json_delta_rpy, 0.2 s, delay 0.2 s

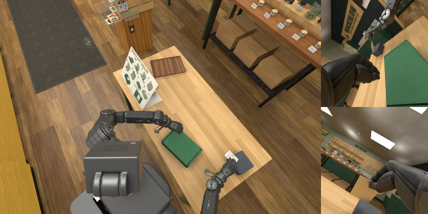R 550 -271 177, 83 10 -56, 56 -12 82, 0, tips 13 34 104, 18 41 105, 4 44 105, -10 42 102, -23 40 91. L 446 71 170, 25 -19 -95, -36 89 -27, 0, tips 13 -38 105, 18 -46 106, 3 -42 105, -11 -42 102, -23 -44 92. Base. Camera 119 -78 1219, 31 31 -90, 72 -69 1

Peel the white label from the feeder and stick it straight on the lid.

{"right": {"position": {"x": -20.2, "y": 37.1, "z": 0.9}, "rotation": {"roll": 0.0, "pitch": 0.1, "yaw": 1.8}}, "left": {"grip": 0.01}}
